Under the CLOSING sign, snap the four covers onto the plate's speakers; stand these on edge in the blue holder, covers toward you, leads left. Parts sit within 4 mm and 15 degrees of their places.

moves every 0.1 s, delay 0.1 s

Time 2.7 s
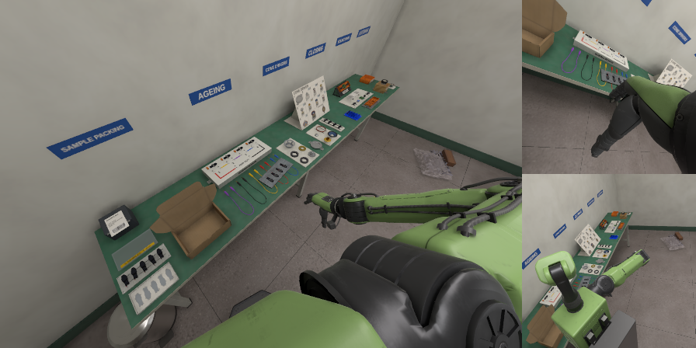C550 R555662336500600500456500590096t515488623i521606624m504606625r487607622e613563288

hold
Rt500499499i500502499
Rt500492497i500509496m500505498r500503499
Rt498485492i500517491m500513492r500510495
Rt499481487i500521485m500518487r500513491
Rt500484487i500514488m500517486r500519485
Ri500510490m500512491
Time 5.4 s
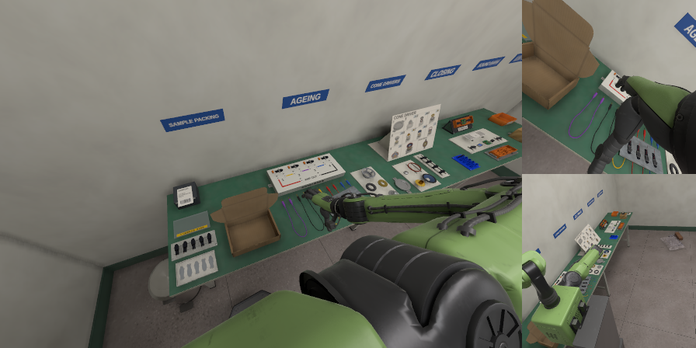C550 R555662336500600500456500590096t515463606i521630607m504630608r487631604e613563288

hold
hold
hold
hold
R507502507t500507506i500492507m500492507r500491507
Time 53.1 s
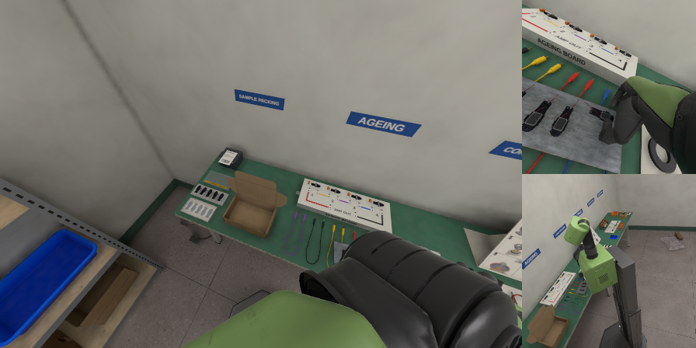C550 R635705305479598504535504594016t517525606i517568608m507544574r490540566e602602255

R494499499493514502500
R493499498493517500500
R492500497494518499500
R491500497495518498500
R491500496497519498500
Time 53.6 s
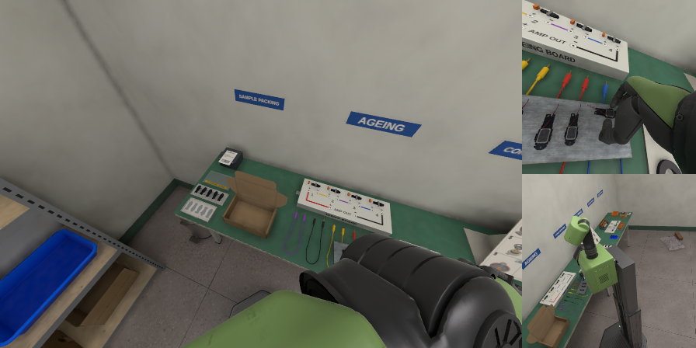C550 R631705304478598499561514578016t517525606i517568608m507544574r490540566e608593252

R492499496498519498500
R492499496499518497500
R491500496499517497500
R491500495500517497500
R491500496501517497500
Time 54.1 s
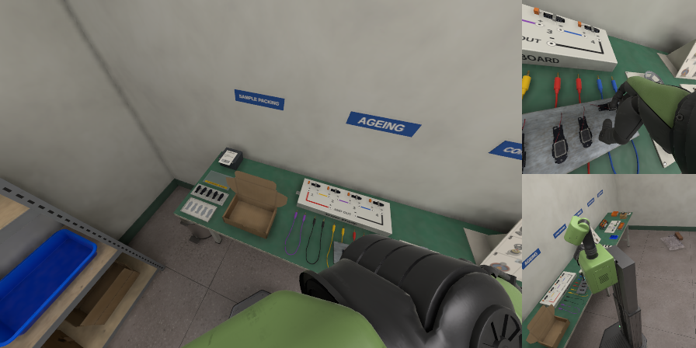C550 R627705302483599503584513553016t517525606i517568608m507544574r490540566e609591249

R491500496501517497500
R491500496502517497500
R491500497502516497500
R491500497502516497500
R491501496502516497500
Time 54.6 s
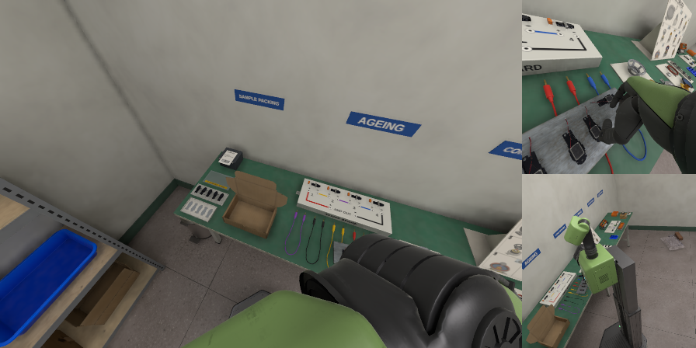C550 R622704300491599511597506524016t517525606i517568608m507544574r490540566e606595247

R491501496502516497500
R491500497502515497500
R491500497502515497500
R491501498502514497500
R493501497502513497500
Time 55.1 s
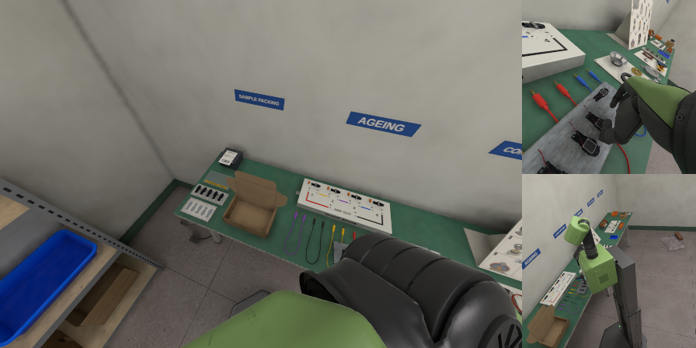C550 R618705299501599516600500495016t517525606i517568608m507544574r490540566e602600246

R495500498502509498500
R497500499501506499500
R498500499
R499500499500501500500
hold
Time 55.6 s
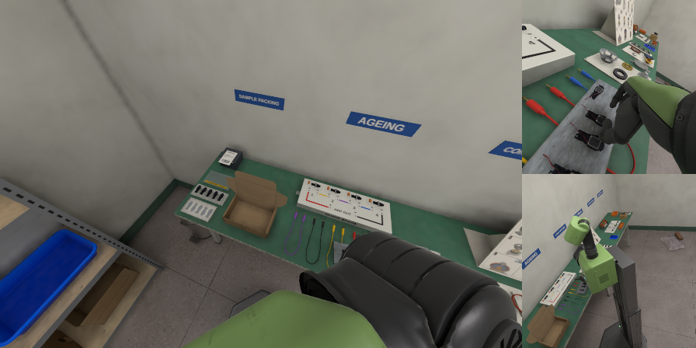C550 R616705298506598518598498482016t517525606i517568608m507544574r490540566e599604246

R500500500
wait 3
R498502503500502499500
R497505505500504499500
R497507506500505499500
R497507505500505500500
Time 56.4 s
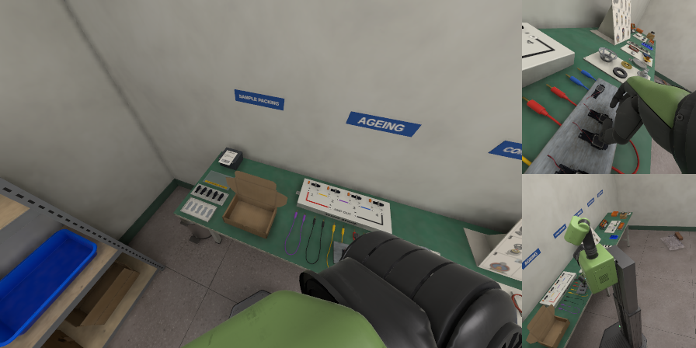C550 R616706299507598518598497478016t517525606i517568608m507544574r490540566e598606247

R498509503
R499510501499501501500
hold
R500504499t499499502
Rt497498502
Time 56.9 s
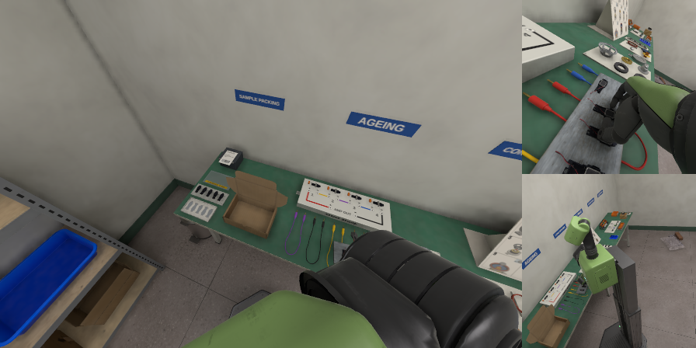C550 R615710301507598517597498475015t519527604i517568608m507544574r490540566e594610249

Rt497498503
Rt496497503
Rt495497504
Rt494496504
R506502501499500499500
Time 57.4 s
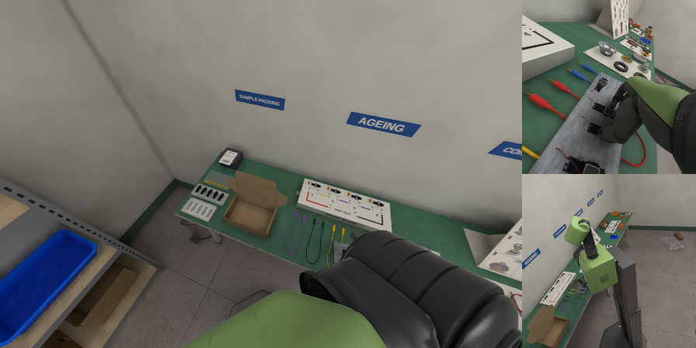C550 R614710301506598518597498475013t520528604i517568608m507544574r490540566e594610248

Rt494493505
Rt493492505
Rt492491505
Rt491489505i499501499
Rt490488506
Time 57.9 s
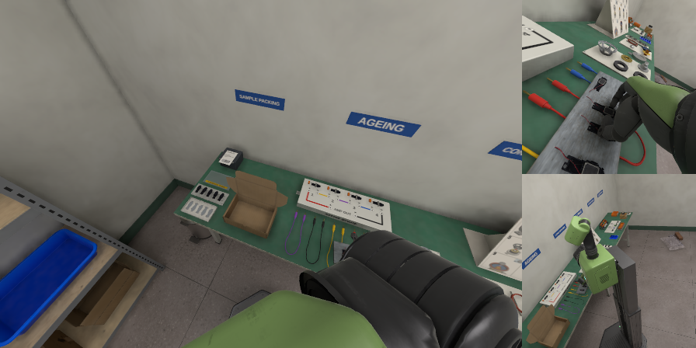C550 R614710300506598519597499475011t521530604i517568608m507544574r490540566e594610248

R502501501500500500500t493492504
Rt491490504
R507500502498500498500t489489504i500500501
Rt488488504
Rt487488504
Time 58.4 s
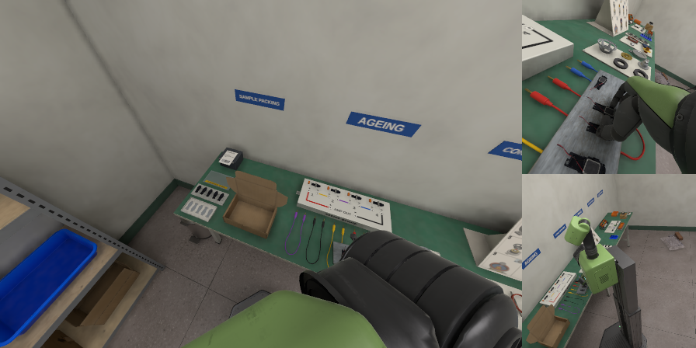C550 R612710300504598520597501474013t522529604i517569607m507544574r490540566e594610247

R507501502t487488504i500500501
R507501501498499499500t487489504
R508501501t487490504
Rt486490504
Rt487489503
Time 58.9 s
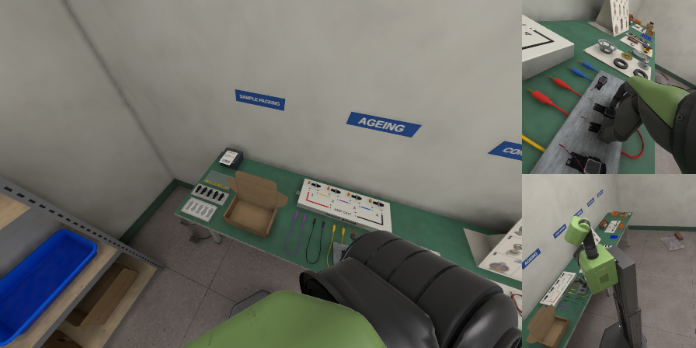C550 R612710300504598520597501474015t519527605i517569608m507544574r490540566e595610247

R501501501500500500500t487488502i499502500
Rt488485502i500502500
R504501503499500499500t488484502
Rt490484501
R507502504t493488500
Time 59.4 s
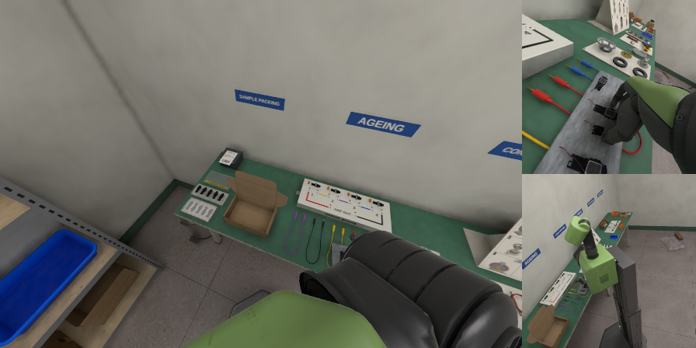C550 R610710299503598521597503474017t513526606i517570608m507544574r490540566e595610246

hold
Rt498495499
Rt501495500
R512498508498500497500t507501501
R516495509497500495500t508503501
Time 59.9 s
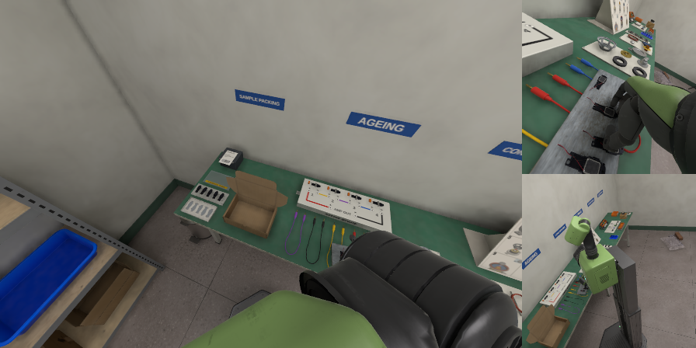C550 R610710299503598520597503475023t509519605i517570607m507544574r490540566e595610246

R516493510498499495500
R510491506499496497500t502500500i500499499
R504491501499495499500t501500500i500501500
R501492499500494500500t500502500
R501494500500494501500
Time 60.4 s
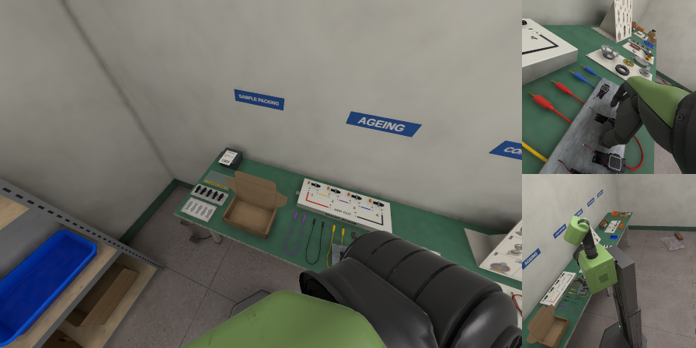C550 R613707300505598518598498480022t517521606i517571608m507544574r490540566e596608247

R503497500499494501500
R503499500499494502500
R502499500500493502500
R502499499500493502500
R503499499499492502500
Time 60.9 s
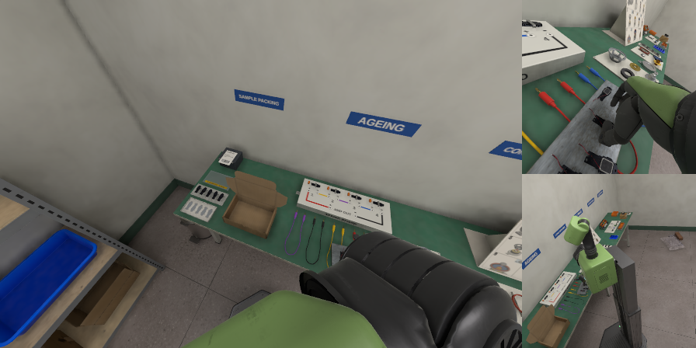C550 R614706300500599517600501492020t516523606i517571608m507544574r490540566e599604246

R505500498499489503500
R507500499498487504500
R508500498498486503500
R507500498498485504500
R507500498499485504500
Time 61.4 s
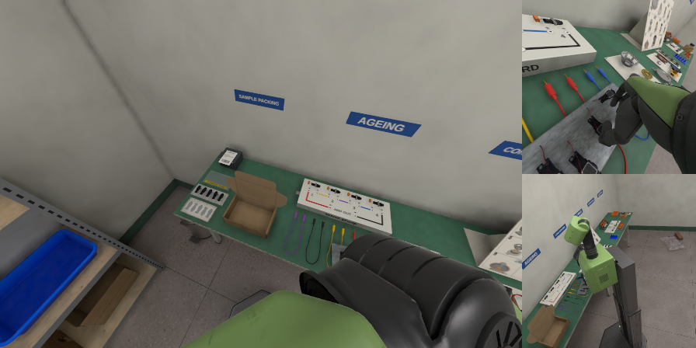C550 R617706299491599513599507514020t516523606i517571608m507544574r490540566e603599245

R508499499499485504500
R508499499499484504500
R508500498498484504500
R508500498499484504500
R508500499499484504500
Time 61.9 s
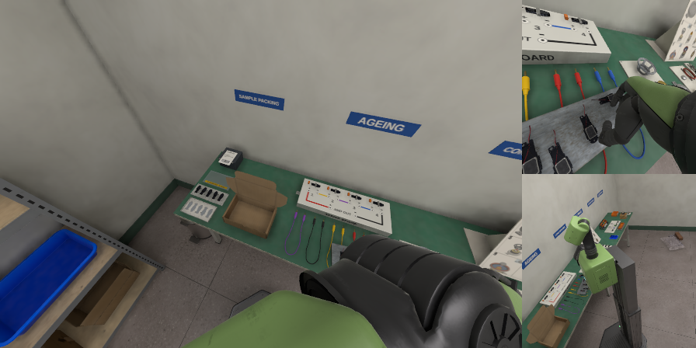C550 R621706298481598506589515542020t516523606i517571608m507544574r490540566e607593246

R508500499500483504500
R508500499501483504500
R508500499501483504500
R507500499503482504500
R507500499504481504500
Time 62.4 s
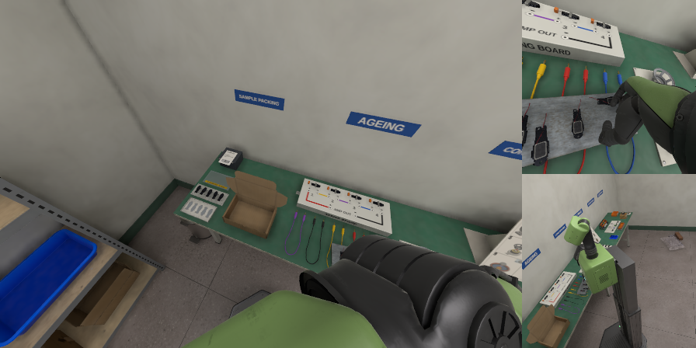C550 R625706297472596500570520569020t516523606i517571608m507544574r490540566e609591247

R507500498506482504500
R507501498507483503500
R507501498508483501500
R507500499509484500500
R507499498510486499500
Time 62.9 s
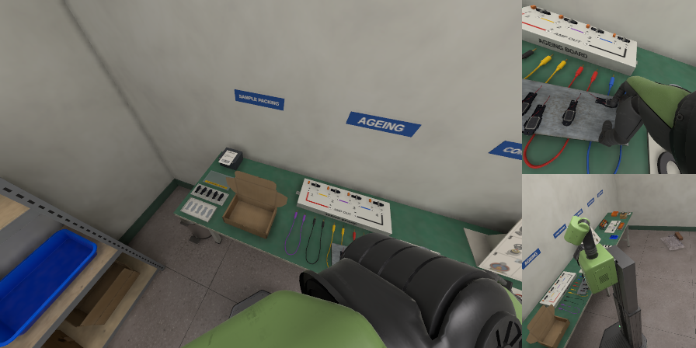C550 R629706296468595501542513590020t516523606i517571608m507544574r490540566e606596249

R506500498509488497500
R504500498508490496500
R503500498505494497500
R502499499503497498500
R501500500501498498500
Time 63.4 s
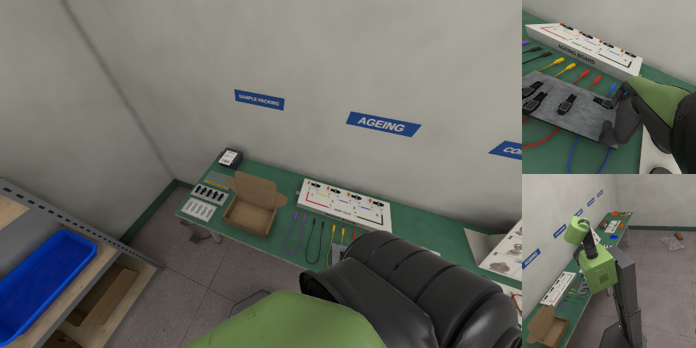C550 R632705296472596509525499597020t516523606i517571608m507544574r490540566e599605253

R501500500
hold
R500500500500500500500
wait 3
R499500500500501501500i499499500
R498500500499502502500t501505499i501494498m500500499r500500499
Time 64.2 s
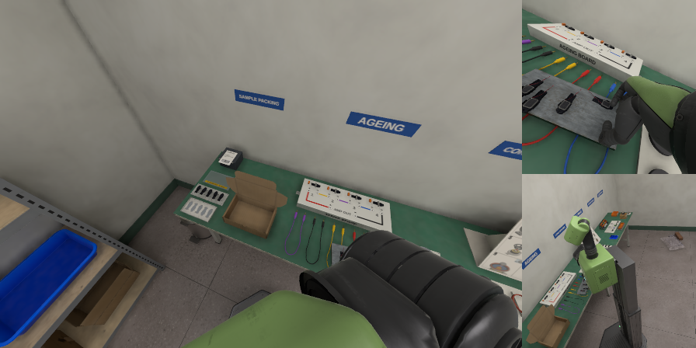C550 R632705296473596509524498597020t516523606i517571608m507544574r490540566e599605254

R497500500497504503500t501502500i500497500m500500501r500500501
R496500500494507504500t501506498i501494498m500500499r500500499
R494500501492509504500t500500501i500501501m500500501r500500501
R493499501491511503500t500499501
R492499501490513502500
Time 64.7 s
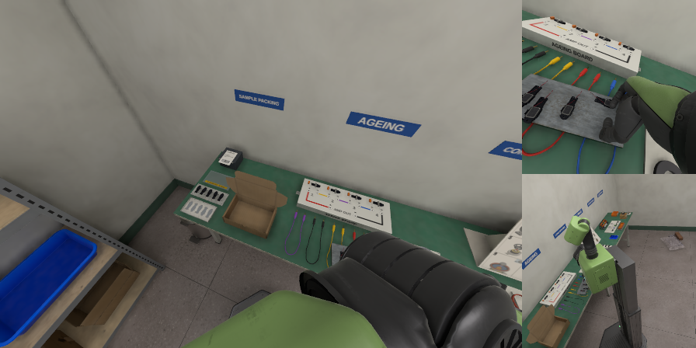C550 R630706296468595503535509593013t517527606i518567607m507544574r490540566e602601251

R492499501491515500500
R492500501492516499500
R492500500493516497500
R492499500494517496500
R492499500495517496500
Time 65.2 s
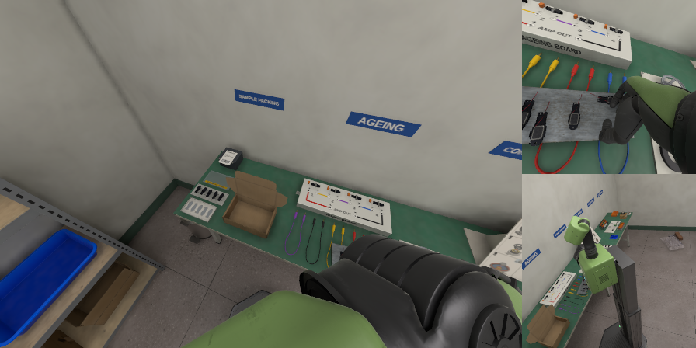C550 R626705296470595498561521577016t517526607i517568608m507544574r490540566e608592247

R492499500497517496500
R492499500498517496500
R492499500499516496500
R492499500499516496500
R492500500500516496500
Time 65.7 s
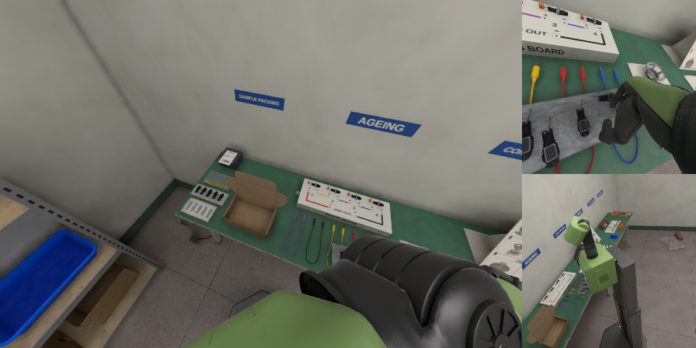C550 R622705296477597502583518553016t517526607i517568608m507544574r490540566e609590246

R491500500501515496500
R491500500501515496500
R492499500501515496500
R492500500501514496500
R491500500501514496500
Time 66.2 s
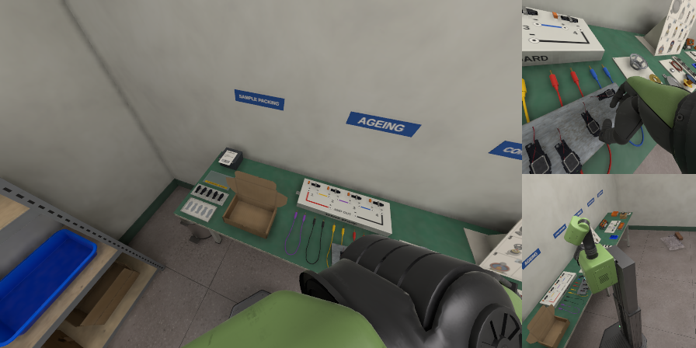C550 R618705297486599509596511527016t517526607i517568608m507544574r490540566e607593245

R491500500502514497500
R492500500502514497500
R492500500501514496500
R491500500501514496500
R491500500501514496500
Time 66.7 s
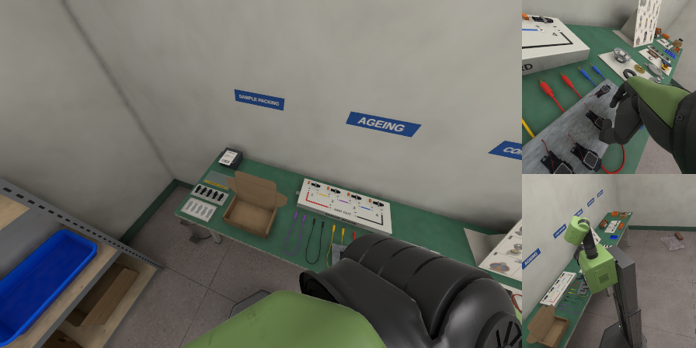C550 R614705297496599514600504501016t517526607i517568608m507544574r490540566e603599244

R492500501501513497500
R493500501501512497500
R494500500501510497500
R496500500501507498500
R498500501500504499500
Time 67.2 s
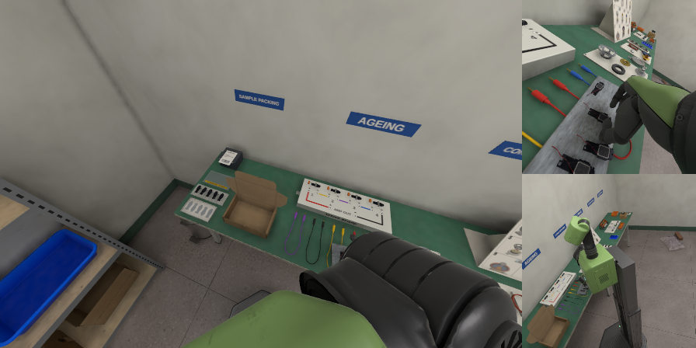C550 R610705297505598517598498479016t517526607i517568608m507544574r490540566e597606244

R498500500500502499500
hold
hold
R500500500500500500500
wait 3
R501506502499500500500
R502512504497500500500
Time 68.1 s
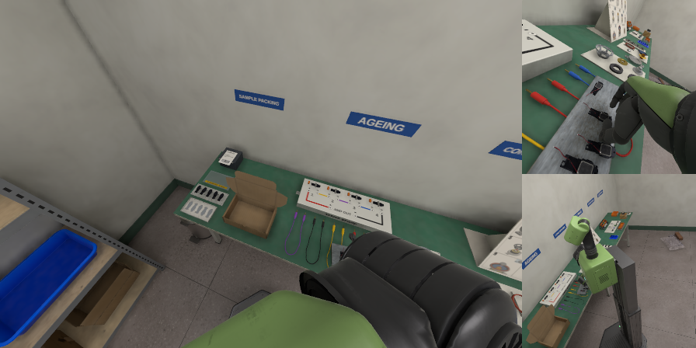C550 R610705297507598517597497476016t517526607i517568608m507544574r490540566e596607245

R501513504
R501510502499500501500
R500506500
R500502500
hold
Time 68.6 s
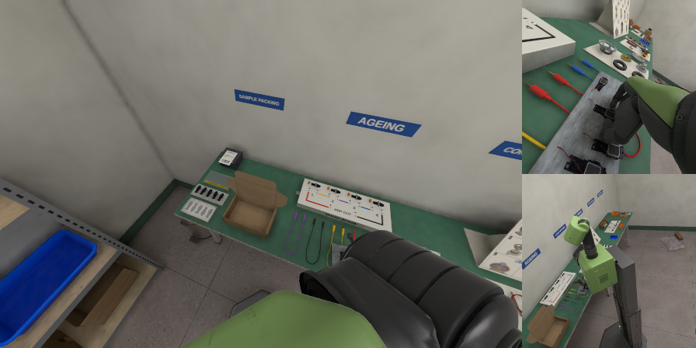C550 R610710298506599514597498476015t518526606i517568608m507544574r490540566e593611247

Rt499498501
Rt499503501i500496500
Rt500504501i500495500
Rt500508501i500495500
Rt500503501i501495500
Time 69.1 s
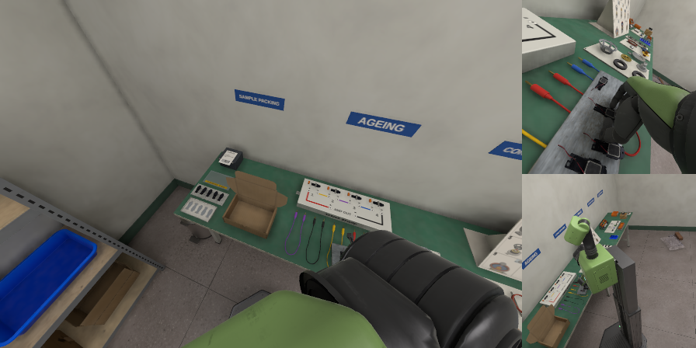C550 R610710299505599514597498476011t517528606i517565608m507544574r490540566e593611247

Rt499497501i500499500
Rt500498500i501498499m500500499r500500498
Ri500498499m500500497r500500497
Rr500500497
Rm500500497r500500497
